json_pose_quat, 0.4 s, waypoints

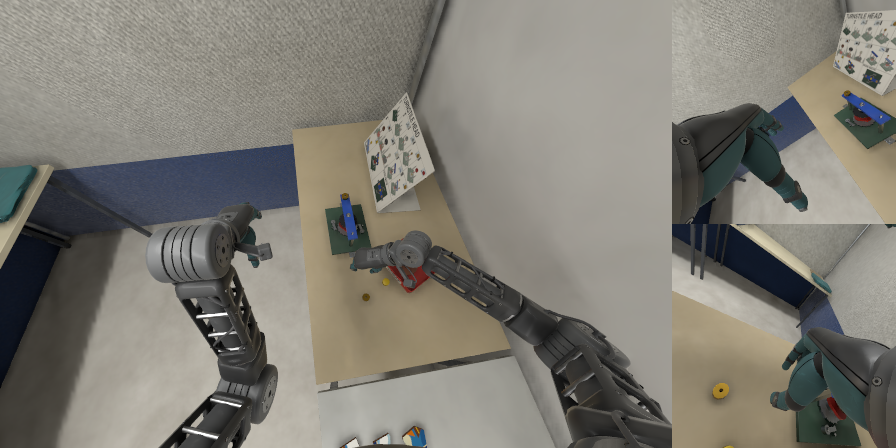R 408 -131 117, 1 0 -100, 27 96 0, 25, tips 15 20 124, 15 75 126, 6 44 74, -10 40 66. L 451 140 380, 0 0 -100, -100 0 0, 96, tips 15 12 123, 21 -106 124, 4 -106 125, -13 -107 122. Base. Head -9 63. Camera 222 -10 846, 45 -7 -89, -15 -99 0
{"right": {"position": [0.408, -0.131, 0.117], "rotation": [0.003, 0.136, 0.991, 0.001], "gripper": 0.025, "thumb": [0.015, 0.020, 0.124], "index": [0.015, 0.075, 0.126], "middle": [0.006, 0.044, 0.074], "ring": [-0.010, 0.040, 0.066]}, "left": {"position": [0.451, 0.140, 0.380], "rotation": [0.001, 0.707, -0.707, 0.000], "gripper": 0.096, "thumb": [0.015, 0.012, 0.123], "index": [0.021, -0.106, 0.124], "middle": [0.004, -0.106, 0.125], "ring": [-0.013, -0.107, 0.122]}, "base": [0.000, 0.000, 0.000], "head": [-0.150, 1.098]}

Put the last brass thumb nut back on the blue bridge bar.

{"right": {"position": [0.337, -0.133, 0.048], "rotation": [-0.001, -0.018, 1.000, 0.003], "gripper": 0.024, "thumb": [0.015, 0.019, 0.125], "index": [0.015, 0.074, 0.126], "middle": [0.006, 0.043, 0.074], "ring": [-0.010, 0.041, 0.066]}, "left": {"rotation": [0.000, 0.707, -0.707, 0.000]}, "head": [-0.150, 1.097]}
